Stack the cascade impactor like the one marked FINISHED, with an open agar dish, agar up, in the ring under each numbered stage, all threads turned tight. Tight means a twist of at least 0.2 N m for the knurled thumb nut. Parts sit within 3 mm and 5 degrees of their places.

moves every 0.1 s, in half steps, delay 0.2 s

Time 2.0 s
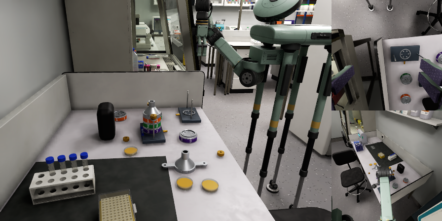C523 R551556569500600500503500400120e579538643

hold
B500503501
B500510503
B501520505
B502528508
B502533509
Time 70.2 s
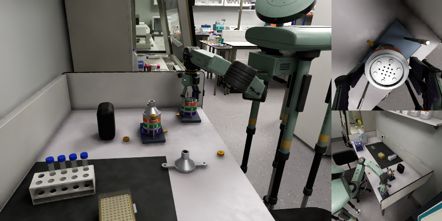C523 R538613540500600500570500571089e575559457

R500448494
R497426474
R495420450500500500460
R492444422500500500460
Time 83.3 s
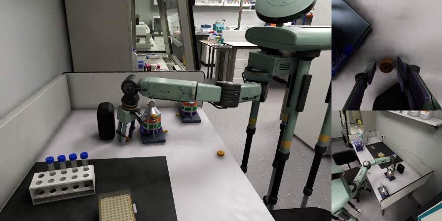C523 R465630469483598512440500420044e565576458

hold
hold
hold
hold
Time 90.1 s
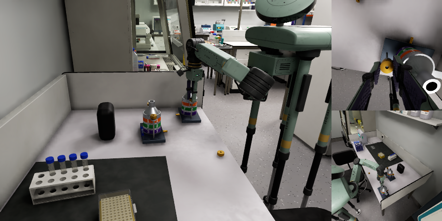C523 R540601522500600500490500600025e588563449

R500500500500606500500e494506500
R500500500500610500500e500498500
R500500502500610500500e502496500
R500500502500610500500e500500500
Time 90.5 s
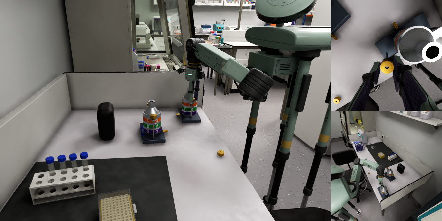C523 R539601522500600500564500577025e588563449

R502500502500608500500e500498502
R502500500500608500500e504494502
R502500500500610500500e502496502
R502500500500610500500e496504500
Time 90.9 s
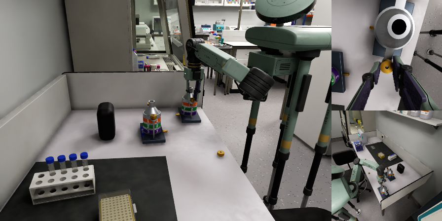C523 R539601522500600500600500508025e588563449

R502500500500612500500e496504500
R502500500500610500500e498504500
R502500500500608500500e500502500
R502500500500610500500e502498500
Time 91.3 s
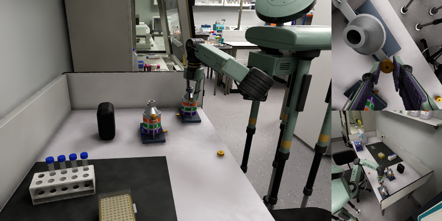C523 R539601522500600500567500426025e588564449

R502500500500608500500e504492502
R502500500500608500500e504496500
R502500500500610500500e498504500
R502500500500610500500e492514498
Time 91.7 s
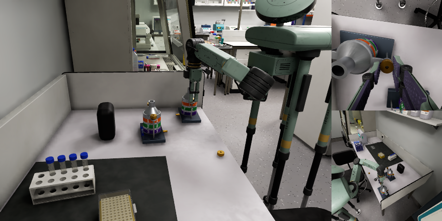C523 R539601522500600500504500400025e588563449

R502500498500610500500e488520498
R502500498500588500500
R502500498500540500500
R500500500500512500500
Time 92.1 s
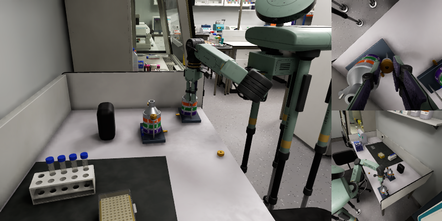C523 R539601522500600500435500424025e586567449

hold
hold
R502500498500454500511e524468501
R502500498500408500500
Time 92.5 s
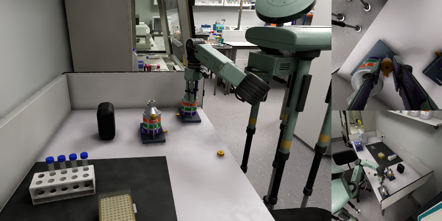C523 R539601522500600500431500427025e585568449

R500500500500390500500
R498500500500388500500
R500500500500392500500e524462509
R500500500500390500500e506490502
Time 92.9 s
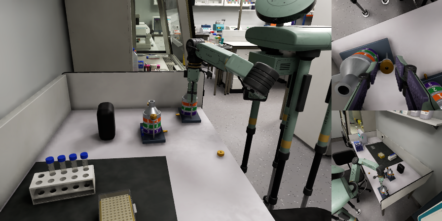C523 R539601522500600500507500400036e593556450

R500500500500388500500e496504498
R500500500500390500500e500500500
R500498500500392500500e504496502
R500500500500388500500e500502500
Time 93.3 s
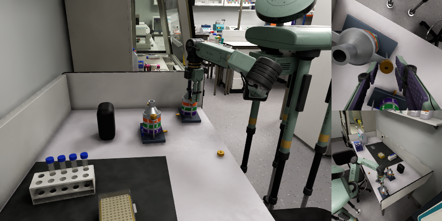C523 R540601522500600500570500429036e594554451

R500500500502388500500e500504498
R500500500502390500500e502498500
R500500500500390500500e502496502
R500500500500390500500e498502500
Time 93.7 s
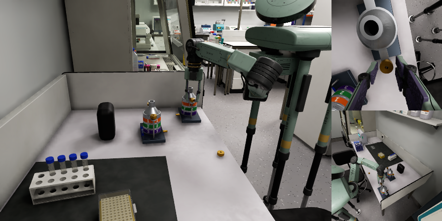C523 R540601522500600500600500503036e594554451

R500500500500392500500e498504500
R500500500500390500500e494508498
R500500500500388500500e496504500
R500500500500390500500e498500500
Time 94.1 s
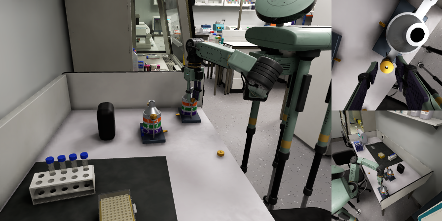C523 R540601522500600500566500575036e594555451

R500500500500388500500e498502500
R500500500500390500500e496504500
R500500500500390500500e500498502
R500500500500390500500e502496502
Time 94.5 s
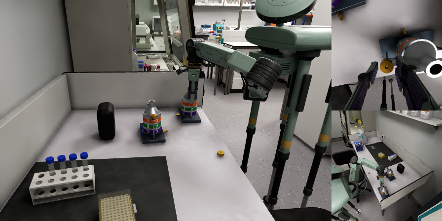C523 R540601522500600500491500600036e593555450

R500500500500388500500e500500500
R500500500500390500500e498504498
R500500500500388500500e500498500
R500500500500388500500e504494502
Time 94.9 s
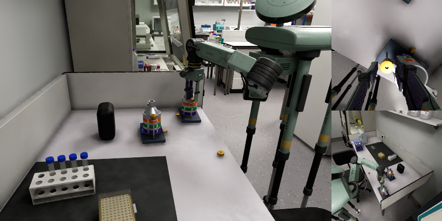C523 R540601522500600500422500563036e593555451

R500500500500388500500e516474510
R500500500500396500500e514480506
R502498500500436500500e502498500
R500500500
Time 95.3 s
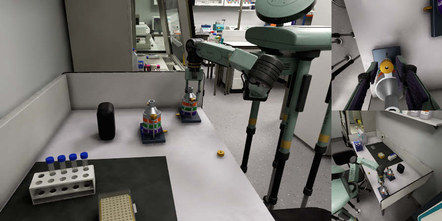C523 R540601522500600500401500487036e595551452

R500500500500496500500
R500500500500500500481
hold
hold
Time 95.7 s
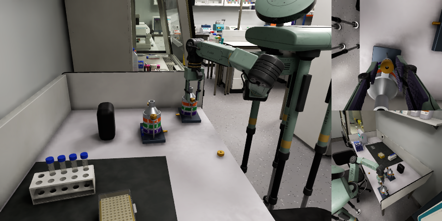C523 R540601522500600500403500477036e595552451

hold
hold
hold
R500500500500508500500
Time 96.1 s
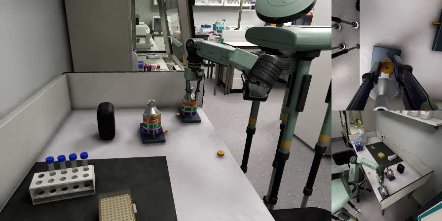C523 R540601522500600500403500477025e595552451

R500500500500546500500
R500500500500588500500
R500500500500610500500e456566487
R500500500500614500500e470544493
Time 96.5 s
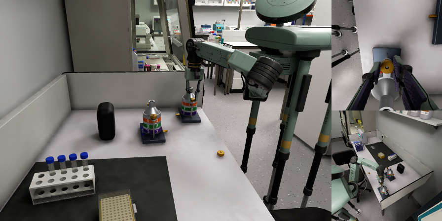C523 R540601522500600500400500509025e592557450

R500500500500612500500e492512498
R500500500500614500500e498502500
R500500500500612498500e496504500
R500500502500612498500e500498500
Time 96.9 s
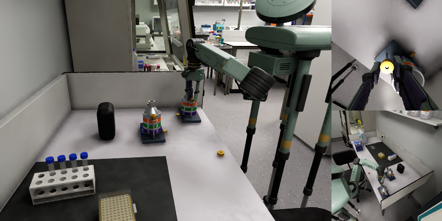C523 R539601522499600500440500580025e588563449

R502500502500614500500e504496500
R502500500500612500500e502500500
R502500500500614500500e498504500
R502500500500616498500e500498500
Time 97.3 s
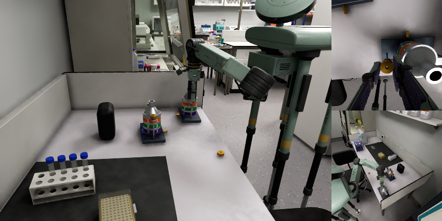C523 R539601522500600500518500598025e588563449

R502500500500616500500e502494502
R502500500500612500500e500500500
R502500500500612500500e498504500
R502500500500612500500e502496502
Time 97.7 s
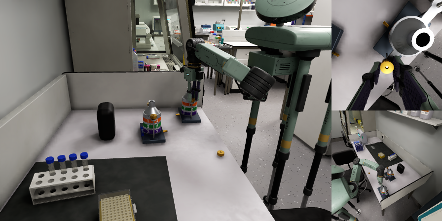C523 R539601522500600500586500552025e588563449

R502500500498614500500e494506500
R502500500498612500500e490510500
R502500500500612500500e500500500
R502500500500614498500e504494500
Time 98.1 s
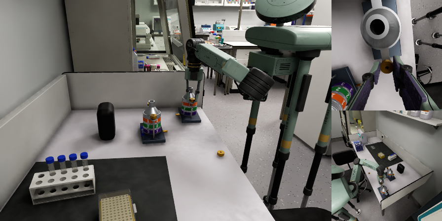C523 R539601522499600500596500473025e587564449

R502500498500612500500e500500502
R502500498500612500500e498502502
R502500498500616500500e502496502
R500500500500614500500e502494502
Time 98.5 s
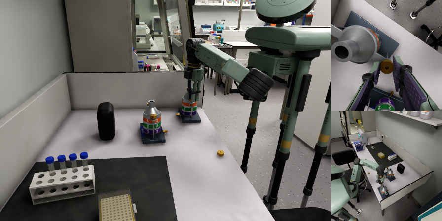C523 R539601522500600500544500410025e588564449

R500500500498612500500e498500500
R500500500498612500500e496502500
R500500498500614500500e484526498
R500500500500606500500
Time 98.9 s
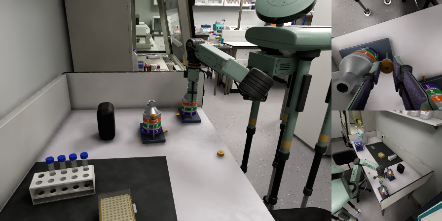C523 R540601522500600500463500407025e587564449

R500500500500568500500
R500500500500526500500
hold
hold
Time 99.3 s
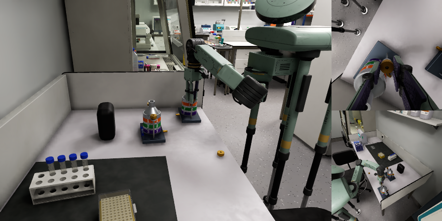C523 R540601522500600500422500437025e583571449

R500500500500452500511e520470499
R500500500500406500500
R500500500500390500500e544434505
R500500500500386500500
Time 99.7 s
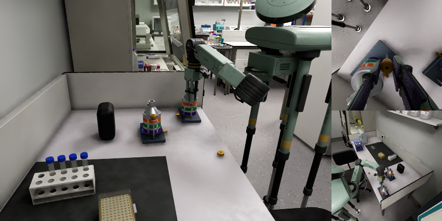C523 R540601522500600500447500415029e586565449

R500500500500388500500
R500500500500386500500e520474505
R500500498500388500500e504500500
R500500500500386500500e498508496
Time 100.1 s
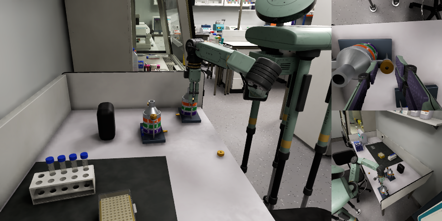C523 R540601522500600500527500404036e593554451

R500498500500386500500e498504498
R500498500500386502500e502498500
R500500500500388500500e504496500
R500500500500386500500e500500500
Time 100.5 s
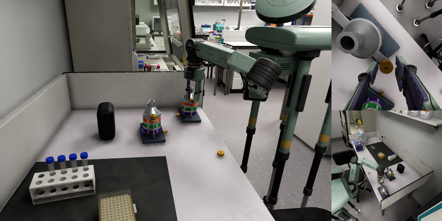C523 R540601522500600500594500465036e593555451

R500500500500388500500e498502500
R500500500500386500500e500498502
R500500500500386500500e504494502
R500500500500386500500e502500500
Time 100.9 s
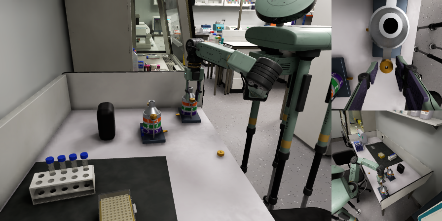C523 R540601522500600500593500536036e594554451

R500500500500388500500e498502500
R500500500500386500500e494508498
R500500500500386500500e498504498
R500500500500388500500e500500500
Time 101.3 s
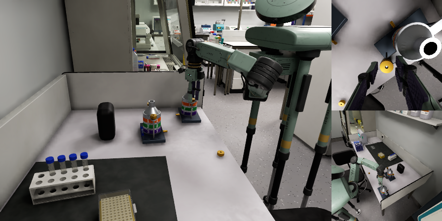C523 R540601522500600500536500593036e593555451

R500500500500386500500e500500500
R500500500500388500500e498502500
R500500500500386500500e502496502
R500500500500386500500e504494502
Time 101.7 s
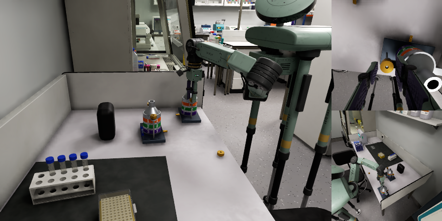C523 R540601522500600500456500590036e593555450

R500500500500388500500e500500500
R500500500500388500500e498502500
R500500500500388500500e506488504
R500500500500394500500
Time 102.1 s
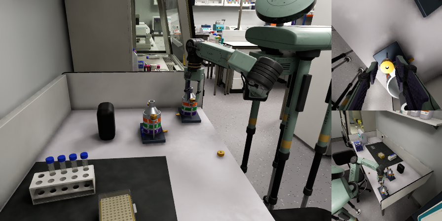C523 R540601522500600500404500527036e594554451

R500500500500432500500
R500500500500474500500
hold
R500500500500500500481
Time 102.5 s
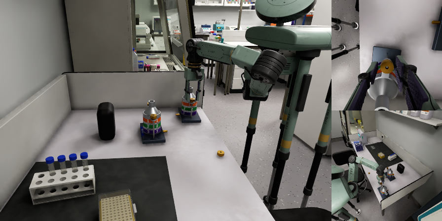C523 R540601522500600500403500477036e597548453

hold
hold
hold
hold
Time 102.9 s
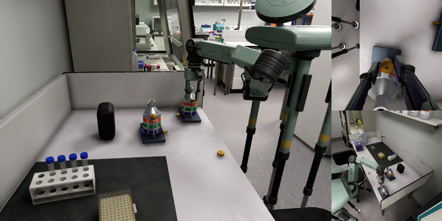C523 R540601522500600500403500477026e597548453

hold
R500500500500508500500
R500500500500546500500e480534489
R500500500500588500500
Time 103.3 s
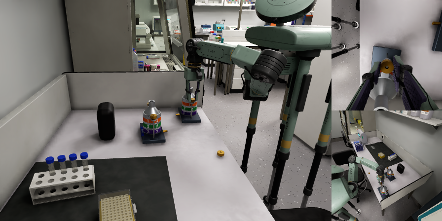C523 R540601522500600500402500479025e597549453

R500500500500610500500
R500500500500614500500
R500500500500614500500e472544493
R500500500500614498500e488518496
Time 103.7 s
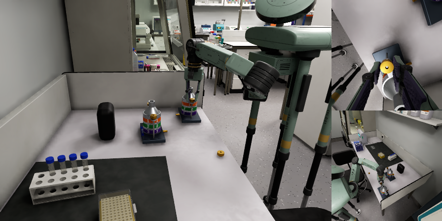C523 R540601522500600500413500549025e589561449

R500502500500614498500e496504500
R500502500500614500500e498502500
R500502500500612500500e502498500
R502500500500612500500e504496500
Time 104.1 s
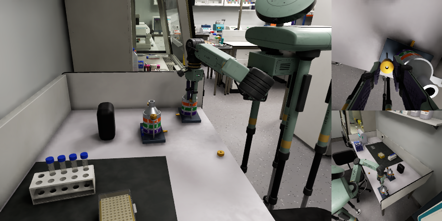C523 R539601522500600500478500598025e588564449

R502500500500614500500e500502500
R502502500500614500500e500502500
R502502500500614500500e502496502
R502502500500612498500e502494502
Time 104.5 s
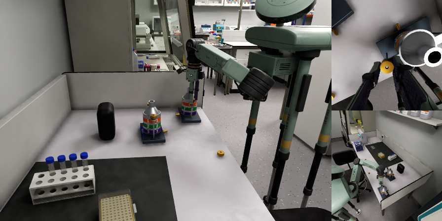C523 R539601522499600500558500582025e588564449

R502502500500614498500e498500500
R502500500500612500500e498502500
R502500500500616500500e502498500
R502500500500614500500e502496502
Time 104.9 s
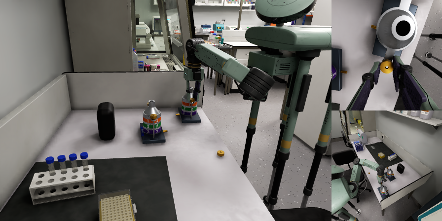C523 R539601522500600500599500514025e588563449

R502502500500612500500e500500500
R502502500500612500500e498502500
R502500500500612500500e502498500
R502500500500614500500e504496500
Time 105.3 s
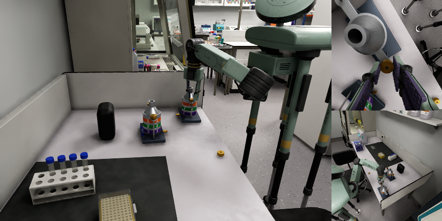C523 R539601522500600500577500436025e588563449

R502500500500614500500e502500500
R502500500500616500500e500502500
R500502500500614500500e502498500
R500502500500612500500e488516498
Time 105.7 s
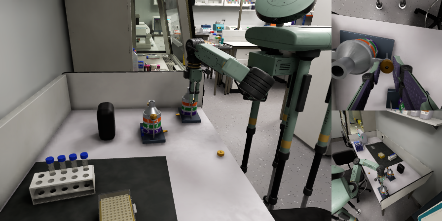C523 R539602522500600500492500400025e588563449

R500500500500612500500
R500500500500604500500e474542497
R500500500500568500500
R500500500500524500500
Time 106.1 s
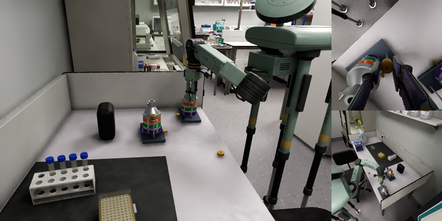C523 R540602522500600500429500429025e584569449

hold
hold
R500500500500500500511
hold
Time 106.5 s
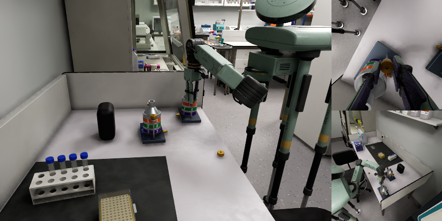C523 R540602522500600500422500437025e583570449

hold
hold
R500498500500496500500
R502478496500486500500e512476502
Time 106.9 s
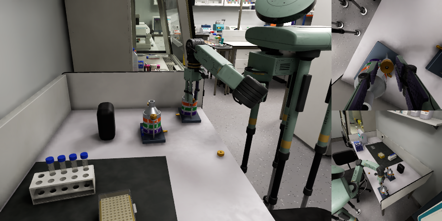C523 R540602522500600500422500437036e583570449

R504460486500472500507e528462499
R515464452500446500500
R524482417500420500500
R529498399500408500500e621488473
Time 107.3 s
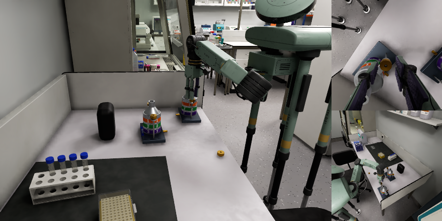C523 R541596517500600500438500422040e590565448

R531506397500408500500
R531514397500408500500
R531522395500408500500e614502497
R531532397498408500500e606500505
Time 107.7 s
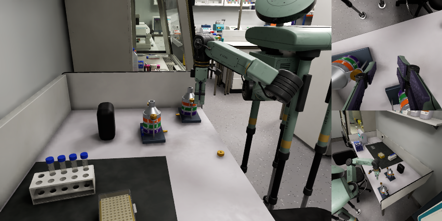C523 R548597493500600501510501401043e615564443

R529536401498408500500e596502509
R529540403500410500500e584502514
R529542403500410498500
R529542403498410500500
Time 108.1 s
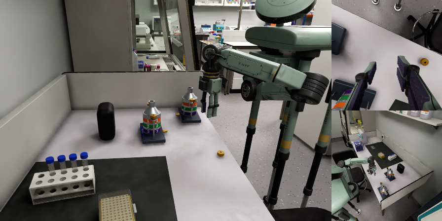C523 R554604474500600501564501423043e637565445

R529542403498408500500
R527542405498410500500
R526542413498414500500
R518542437498428500500e524498511
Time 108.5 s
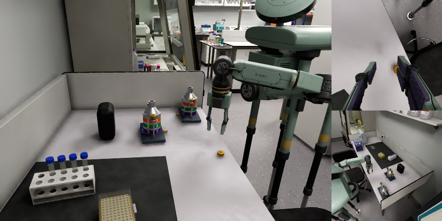C523 R560613454500600501598500480043e649566448

R509538468498450500500e512496508
R502522490498474500500
R500508498500492500500
hold
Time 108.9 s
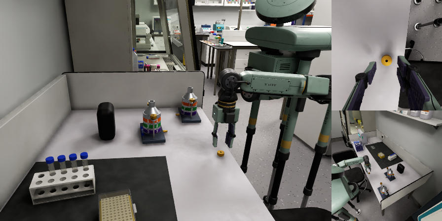C523 R563621445500600500598500520043e653566450

hold
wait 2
R500520502
R500540502
R500544500
